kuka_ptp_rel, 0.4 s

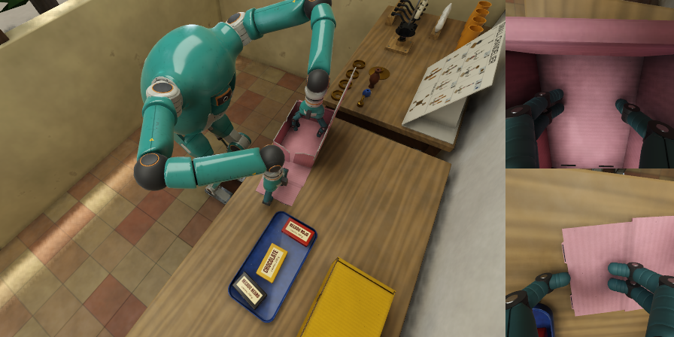R joints 117 80 -84 103 104 -77 -47, 530 -247 4, 0 11 -99, -7 99 11, 48, tips 0 -34 130, 12 31 131, -12 31 131. L joints 141 48 -105 96 -67 71 72, 516 48 19, -1 0 -100, 100 5 -1, 75, tips 0 47 146, 12 -46 147, -12 -46 147. Torso joints 323. Base. Camera 715 -604 785, -32 43 -84, 85 52 -6

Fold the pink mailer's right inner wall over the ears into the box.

R: PTP_REL {A1 0.30, A2 -0.25, A3 0.26, A4 0.12, A5 0.09, A6 -0.40, A7 0.51}
R: GRIP(34.8)
R: SET_thumb({thumb_x 0.0, thumb_y 1.0, thumb_z 0.0})
L: PTP_REL {A1 0.00, A2 0.07, A3 0.01, A4 0.06, A5 0.00, A6 -0.01, A7 -0.01}
L: GRIP(74.5)
